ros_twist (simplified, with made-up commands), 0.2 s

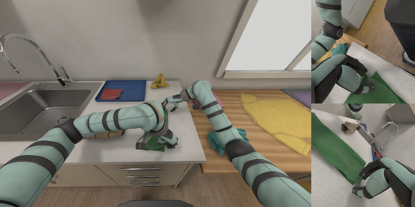R 562 -72 935, 3 21 -98, 18 96 21, 29, tips 13 19 104, 18 60 105, 4 60 105. L 356 -37 939, 16 19 -97, 14 97 22, 29, tips 13 -19 105, 18 -60 105, 4 -60 105. Base. Head 0 35. Camera 154 0 1363, 73 0 -68, 0 -100 0

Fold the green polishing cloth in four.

right_twist: {linear: {x: 0.001, y: -0.031, z: -0.004}, angular: {x: -0.18, y: 0.00, z: 0.00}}
right_gripper: {position: 0.030}
right_thumb: {thumb_x: 0.000, thumb_y: 0.000, thumb_z: 0.000}
right_index: {index_x: 0.000, index_y: 0.000, index_z: 0.000}
right_middle: {middle_x: 0.000, middle_y: 0.000, middle_z: 0.000}
left_twist: {linear: {x: -0.002, y: -0.024, z: 0.005}, angular: {x: -0.19, y: 0.02, z: 0.00}}
left_gripper: {position: 0.030}
left_thumb: {thumb_x: 0.000, thumb_y: 0.000, thumb_z: 0.000}
left_index: {index_x: 0.000, index_y: 0.000, index_z: 0.000}
left_middle: {middle_x: 0.000, middle_y: 0.000, middle_z: 0.000}
cmd_vel: {linear: {x: 0.000, y: 0.000}, angular: {z: 0.00}}
head: {pan: 0.00, tilt: 0.00}
